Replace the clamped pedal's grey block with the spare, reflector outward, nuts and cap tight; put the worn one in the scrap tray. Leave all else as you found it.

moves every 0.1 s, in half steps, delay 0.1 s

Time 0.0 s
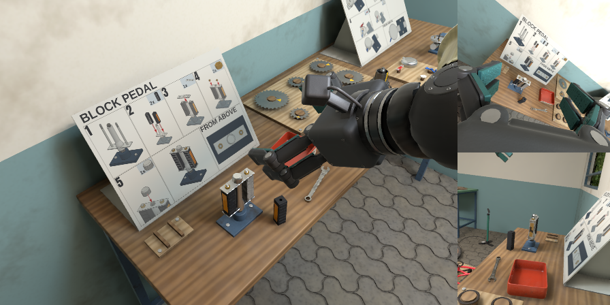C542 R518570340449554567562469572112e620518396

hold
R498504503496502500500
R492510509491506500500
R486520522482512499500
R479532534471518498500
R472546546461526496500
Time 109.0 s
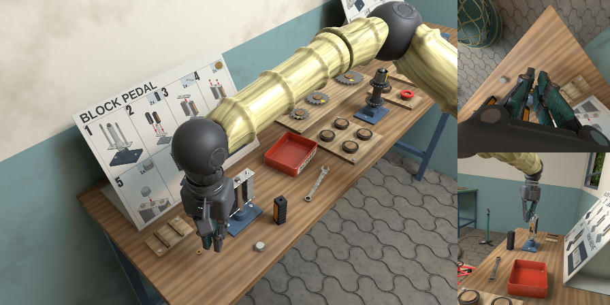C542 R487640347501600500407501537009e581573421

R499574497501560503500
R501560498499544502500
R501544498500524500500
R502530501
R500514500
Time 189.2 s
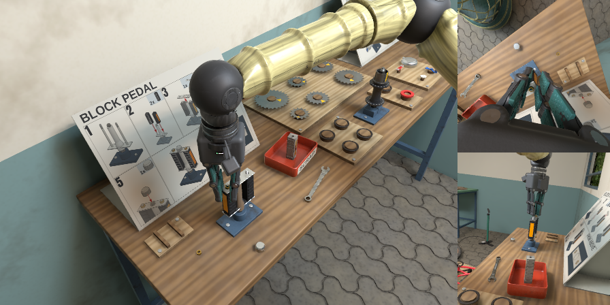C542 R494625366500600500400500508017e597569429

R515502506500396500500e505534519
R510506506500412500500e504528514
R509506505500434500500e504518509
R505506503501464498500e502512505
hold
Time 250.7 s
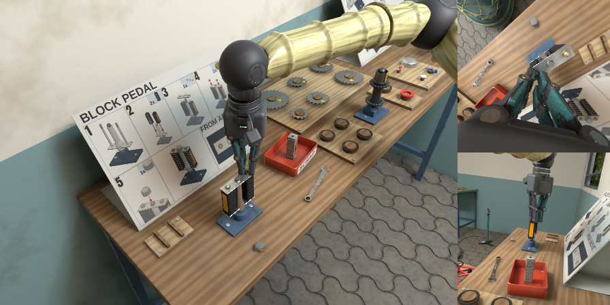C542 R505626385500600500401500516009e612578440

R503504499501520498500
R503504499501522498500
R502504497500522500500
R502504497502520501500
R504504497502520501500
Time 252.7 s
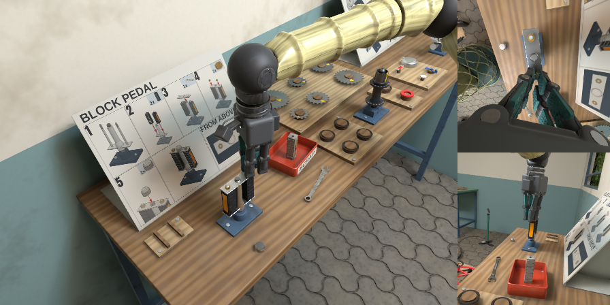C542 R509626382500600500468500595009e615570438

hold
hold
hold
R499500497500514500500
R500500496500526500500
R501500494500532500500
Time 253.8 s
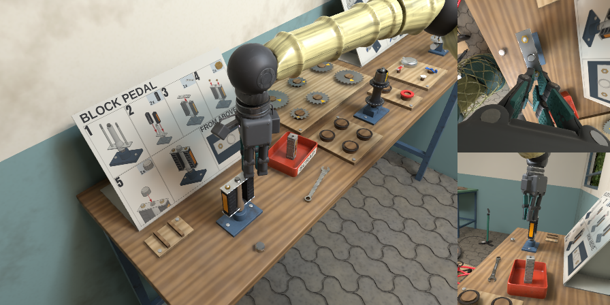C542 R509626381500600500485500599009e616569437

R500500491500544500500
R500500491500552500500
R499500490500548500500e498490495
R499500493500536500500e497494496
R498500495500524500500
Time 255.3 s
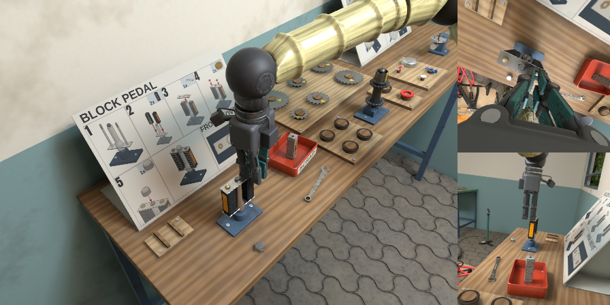C542 R508626378500600500563500578009e615561433

R499500497498518499500
R500500500500496500500
hold
hold
hold
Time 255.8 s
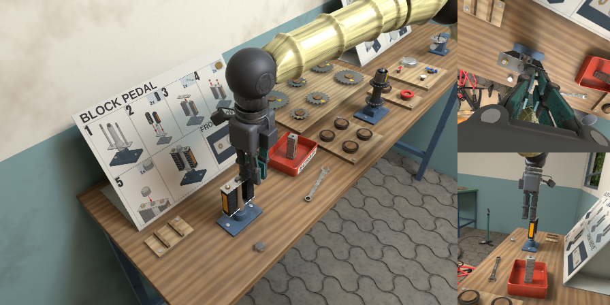C542 R508626378500600500565500576009e615561432

hold
R499500497500512500500
R497500496500524500500
R497500496500530500500
R497500496500530500500
R497500496500520500500
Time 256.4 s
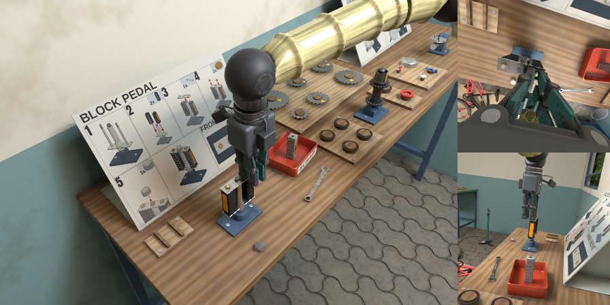C542 R507626377500600500577500564009e615559432

hold
hold
R503496502500474500510
R506492506500446500507
R507492508500422500500
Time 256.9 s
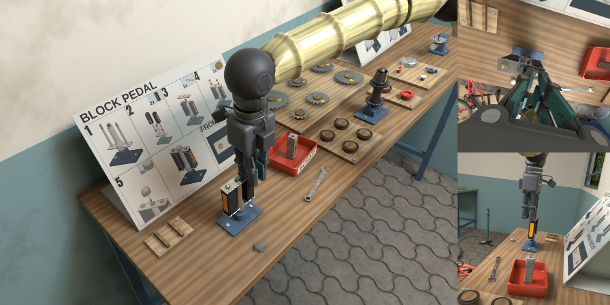C542 R508625378500600500572500569018e615559431

R508496511500406500500e504534521
R506498515500398500500e503540523
R503500515498396499500
R500500516498396499500
R495500513500396500500
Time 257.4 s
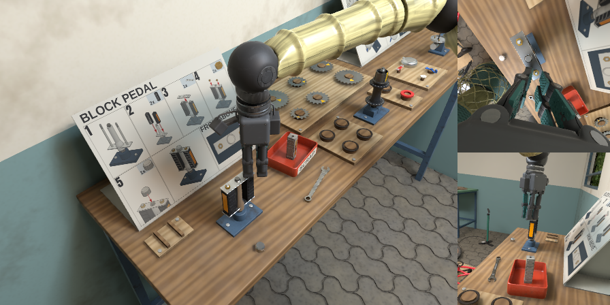C542 R509625381500600499491501600016e616567436

R493502512500398500500
R491500511500400500500
R490500510500400500500e489528508
R489500508500398500500e487528507
R485502506500396500500e484526505
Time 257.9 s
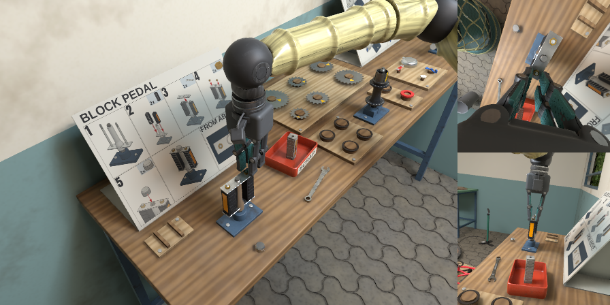C542 R507625385500600500414500551016e614573439

R485500503500396500500
R485502498500396500500
R484502496500398500500
R487506495500412500500
R490506494500434500500
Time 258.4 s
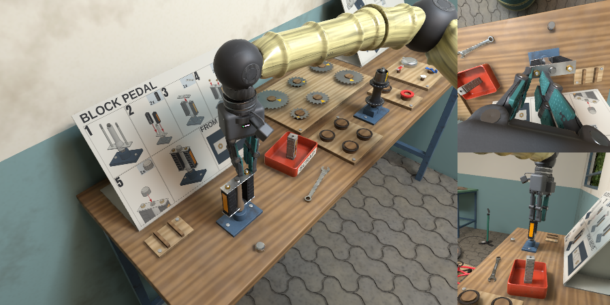C542 R503625385500600500408500460016e610579439

R496504495500464500500
hold
hold
R501502498
R501502498500504500492
R503504499500522500492
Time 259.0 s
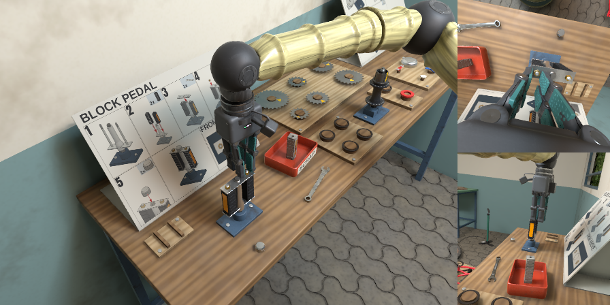C542 R502626385500600500420500440016e608580439

R506504501502544501493e508498502
R508504502502554501495
R508504502500552500495
R506504501500540500495
R497500498500486500500
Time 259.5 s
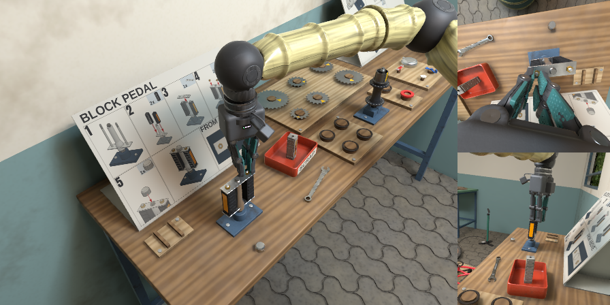C542 R503626385499600500404499470010e610579439

hold
hold
hold
hold
R502500501502514501500
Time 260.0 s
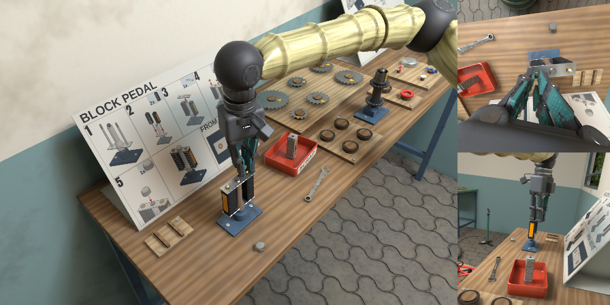C542 R503626385500600500407500464009e610579439

R504500500502526501500
R504500500500532500500
R504500500501530498500
R502500501501520498500
hold
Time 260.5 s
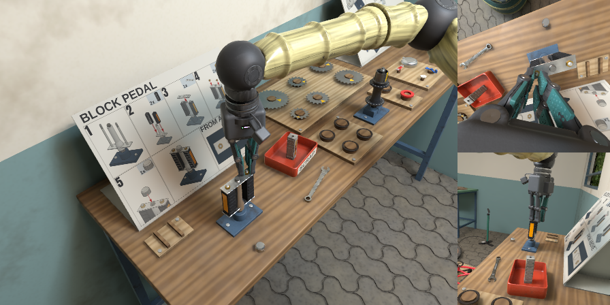C542 R504626385500600501401500485010e611578439

hold
R498500499500502500510
R498500499500502500506
hold
R501500498
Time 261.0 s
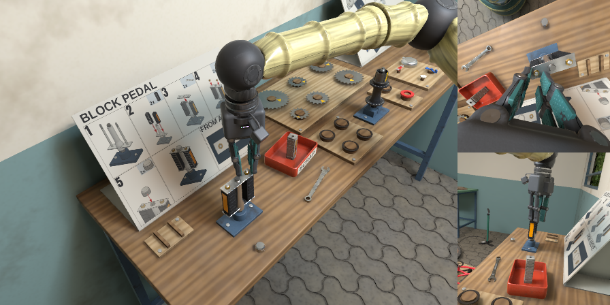C542 R504626385500600500401500487017e611578439

R501496498
R501482498
R501466494500504500500
R511456472500516500500
R524456445502530501500
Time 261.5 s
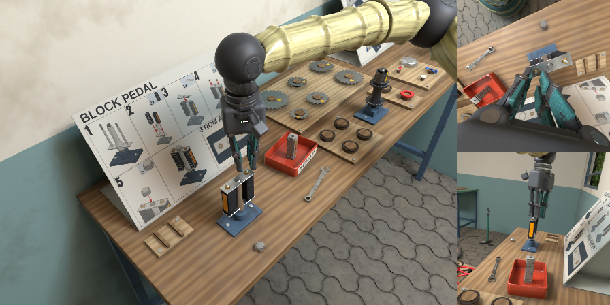C542 R504621384500600500401500490016e611576438

R534474423502542501500e500474488
R537500413500548500500
R534540423498554499500
R527572439498558499500
R519594458500560500500
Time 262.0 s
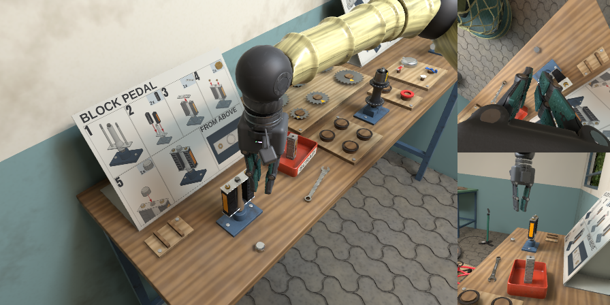C542 R513622365500600501405500532016e611570435

R512604475500558500500
R508598486497548501500
R504584493497538501500
R502560497499524502500e492524507
R501538498500514500500
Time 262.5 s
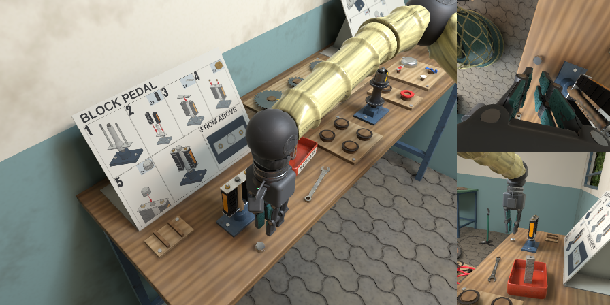C542 R515646360500600500428500570016e608573436

R500518500
R500504500
R501500498
hold
R497498496500500500518
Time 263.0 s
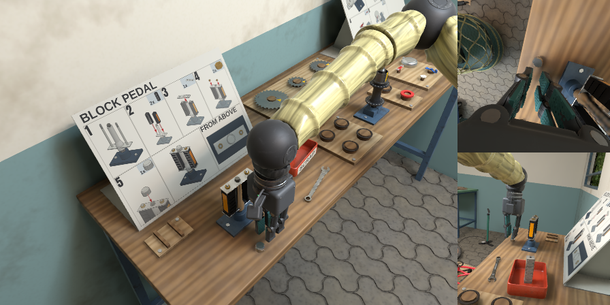C542 R515650360500600500431500572016e607576436

R488496489
R478496478
R472510473
R473528474
R484536484
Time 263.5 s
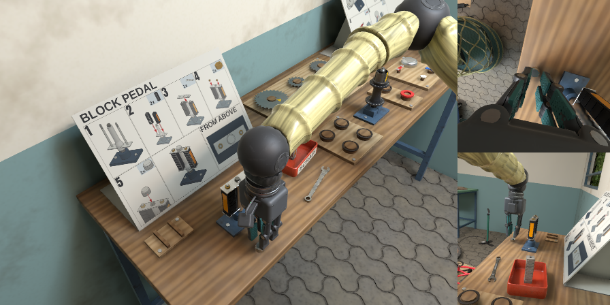C542 R511651355500600500431500572028e601575434

R494530494
R501516498
hold
hold
hold
R500500500500500500478
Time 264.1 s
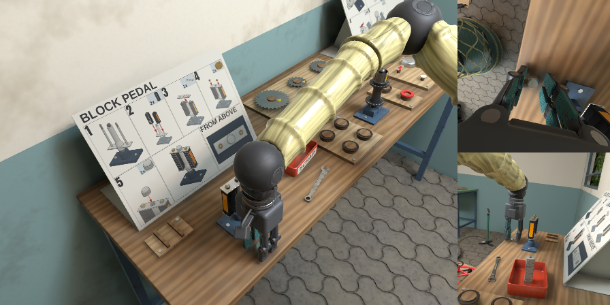C542 R509657354500600500431500572034e598577432

hold
hold
hold
R500492500500498500500
R500478500500494500492
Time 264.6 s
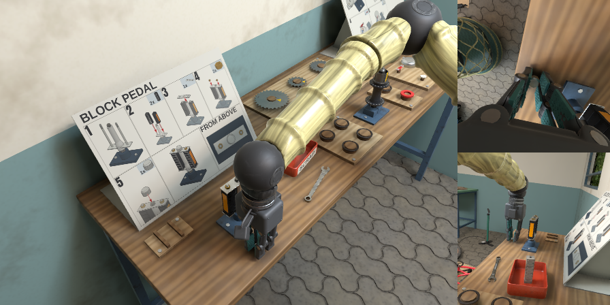C542 R509657354500600500431500572018e598577432

R500460500500478500500
R500444500500454500500
R498436499500434500500e508496502
R497434501500418500500e505500503
R498436503501410498500e503500502
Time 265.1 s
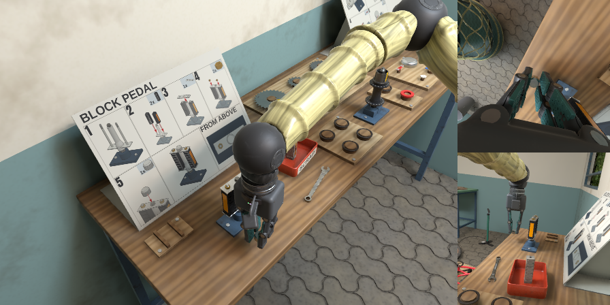C542 R509645354500600500412500548017e600574433

R497436505501408498500e503500502
R496440507500408500500
R495442509500406500500
R492444514501406498500
R490446517501406498500
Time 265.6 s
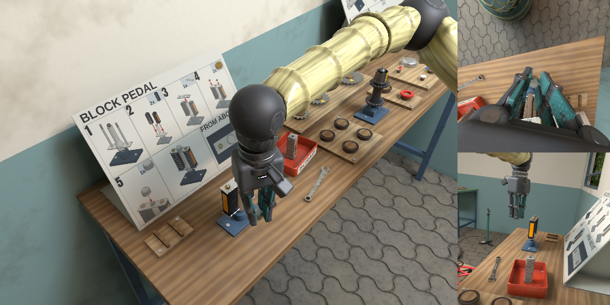C542 R509629356499600500406499465017e601575433

R486452524500406500500
R482460536500406500500e496520507
R478474547500408500500
R474492554501412498500
R475504553501420498500
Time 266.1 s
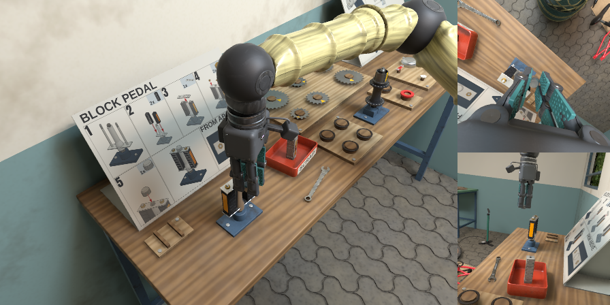C542 R504617365500600500466500406017e601578435

R476510546502434501500
R483514534502452501500
R491518520502470501500
R495514509500486500500
R499506502500496500500
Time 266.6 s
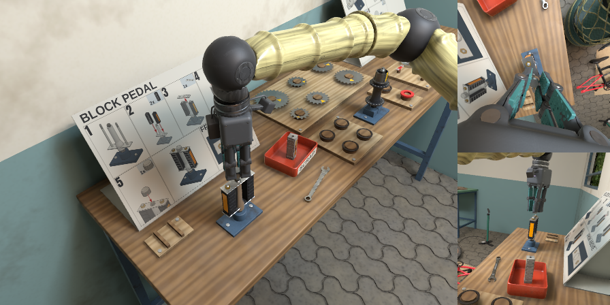C542 R499620376500600500519500402017e601583437

hold
R501500498
hold
R501504498
R501508498
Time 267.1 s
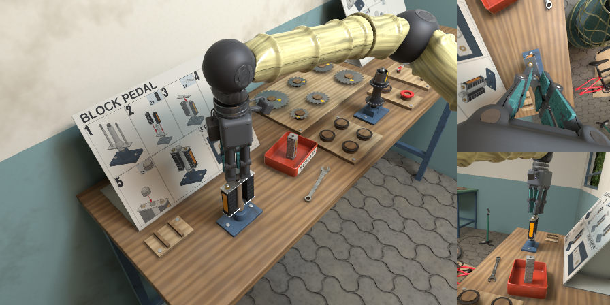C542 R499621376500600500521500402017e601584437

R501512498
R501514498
R498510499
R498504499
hold
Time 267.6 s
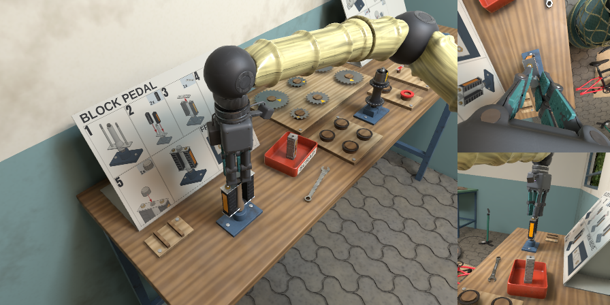C542 R499623376500600500521500402017e601585437

hold
R498502499500522500504
R498502499500550500500e502500501
R498502499500576500500
R498502499500596500500
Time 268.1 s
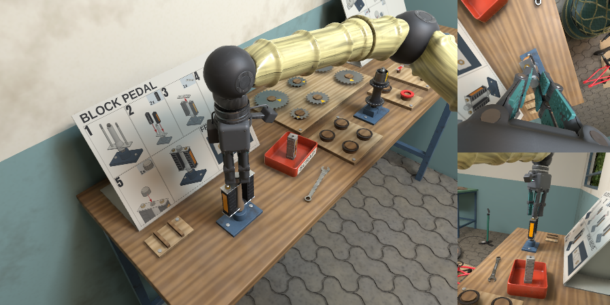C542 R499623376500600500497500400017e601585437

R498502499502604501500
R498502499502606501500
R498502499502606501500e506484497
R498502499501606503500
R498502499499606502500
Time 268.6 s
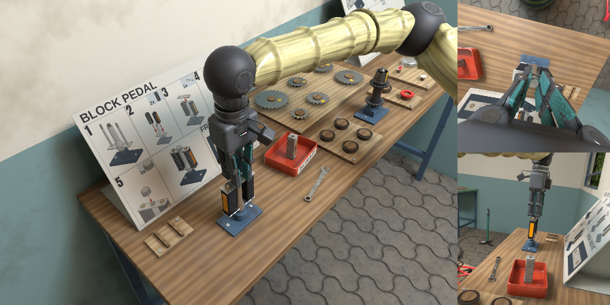C542 R499623376500600500417500445017e602580436

R498502499500606500500
R499502497500606500500
R499502497502604501500
R499502497502604501500e504480493
R499502497500604500500
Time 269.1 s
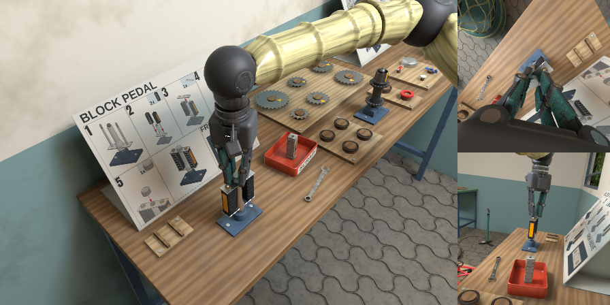C542 R499623376500600500408500539017e604573434

R499502497500604500500
R499502497502606501500
R499502497502606501500
R501502498500606500500e505478491
R501502498500606500500
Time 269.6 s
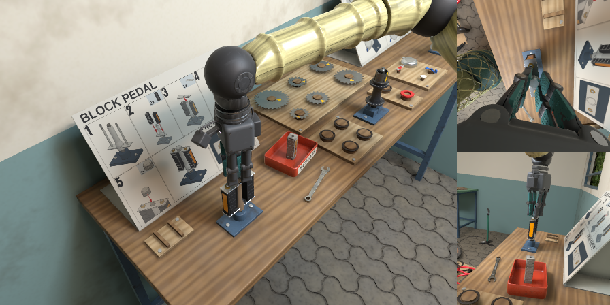C542 R499623376500600500480499598018e606566432

R501502498500604500500
R501502498500604500500
R499502497500604500500
R499502497500608500500e503470483
R501502498502610501500
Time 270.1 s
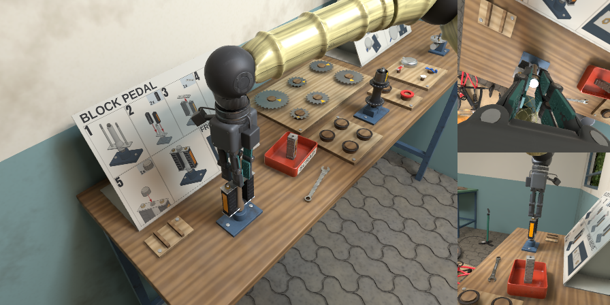C542 R499624376500600500570500571017e607559428

R501502498500610500500
R501502498500610500500
R501500498501610498500
R501500498501608498500e501464473
R501502498501592498500
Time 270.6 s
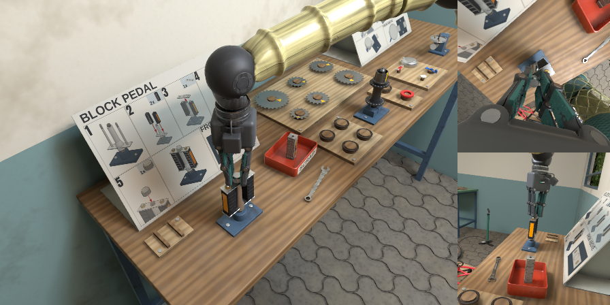C542 R499624376499600500599501487017e609549422

R501502498500568500500
R501500498500538500500
hold
hold
R501498498501476498511
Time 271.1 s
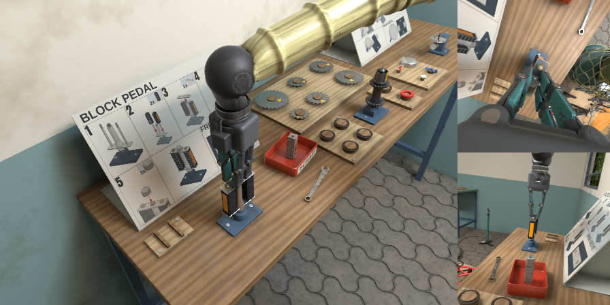C542 R499624376500600500579500439017e609544418

R501496498501448498500
R501496498500420500500
R500496500500400500500
R500500500500392500500e494544531
R498500499500392500500
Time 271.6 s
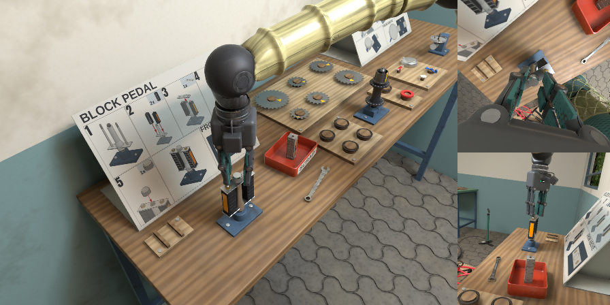C542 R500623375500600500599500489029e609549422

R498500499500390500500
R501500498498390499500
R501500498501392498500
R500500500500394500500e493536517
R500500500500394500500
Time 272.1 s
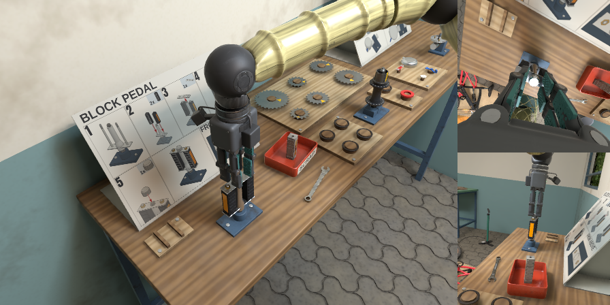C542 R499623376500600501554500584029e607558428

R500500500498396499500
R499500497501394498500
R499500497500396500500e490532513
R500500500500396500500
R501500503500396500500
